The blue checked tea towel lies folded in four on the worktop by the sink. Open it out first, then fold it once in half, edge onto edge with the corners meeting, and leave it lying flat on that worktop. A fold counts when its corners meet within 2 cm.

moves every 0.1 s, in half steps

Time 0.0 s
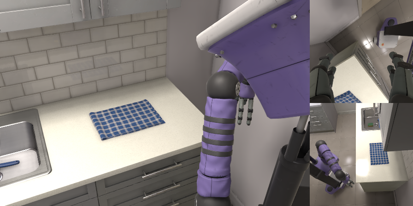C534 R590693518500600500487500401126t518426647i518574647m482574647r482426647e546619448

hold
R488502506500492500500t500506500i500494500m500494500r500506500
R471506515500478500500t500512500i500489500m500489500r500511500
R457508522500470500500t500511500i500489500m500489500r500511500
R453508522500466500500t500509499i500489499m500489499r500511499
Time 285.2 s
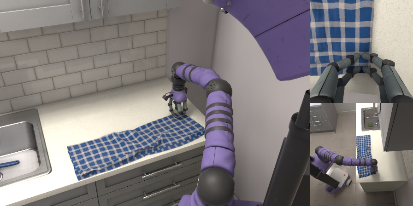C534 R525733568500600500444500583004t518490646i518510647m482510646r482490647e555652492

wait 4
R500502500
hold
R500504500
hold
R506504504500502500500
R516504509500504500500
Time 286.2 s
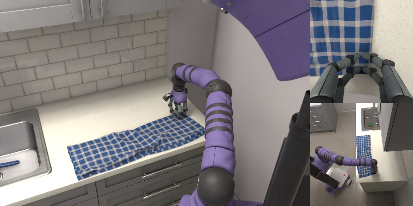C534 R526733568500600500445500583004t518490646i518510647m482510646r482490646e555653493

R527504517500508502500m500501501
R533504521500512502500i500501500
R535504523500512500500
R535506521500512500500r500499501
R529504519500510500500m500502501
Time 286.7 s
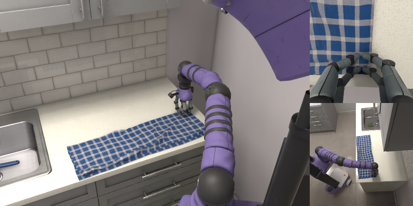C534 R534733574500600500453499588004t518490646i518510646m482509646r482491646e555657494

R522504513500506500500r500498501
R512504508
hold
hold
hold
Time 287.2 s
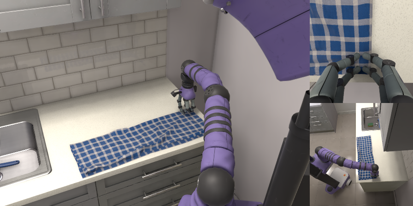C534 R537733576500600501455499589004t518490646i518510646m482510647r482490647e554660495

R496476498t500494500i500506500m500509500r500491500
R490454490498502498500t500489500i500511500m500516500r500484500
R471442473m500512500r500489500
R452446454m500505500r500495500
R440460440500498500500
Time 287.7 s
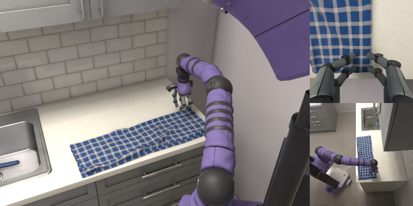C534 R529721568501600500456500590025t518479646i518521646m482522647r482478647e555648491

R431480432r500501500
R429492431500498502500m500499500e505448476
R429498431e501458478
R429500429498496500500e489462480
R425500429e481462479
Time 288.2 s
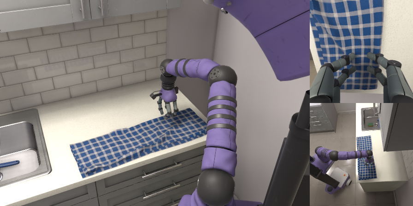C534 R510719549501600500453501589026t518479646i518521647m482521647r482479647e555633484

R425498431e479466481
R427498431500498502500
R429500431
R429500429498498500500
R427498431498496500500
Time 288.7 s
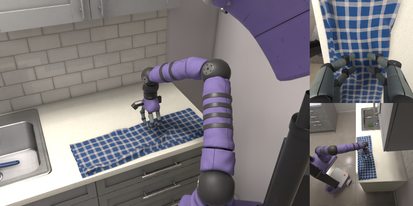C534 R489719529501600500452501588026t518479646i518521647m482521647r482479647e547624479

R427498431e468482487
R427500429500498500500e466486489
R429500431500498500500e462486489
R427500431500498500500e458488488
R427500431500496500500e456490488
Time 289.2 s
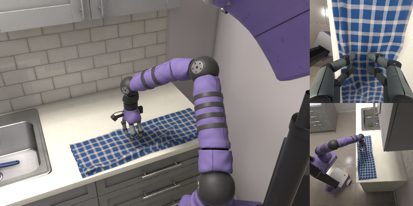C534 R469720510501600500450500586026t518479646i518521647m482521647r482479647e536620475

R429498429e454492488
R429498431
R427500431498498502500
R427502431
R429504429500498500500
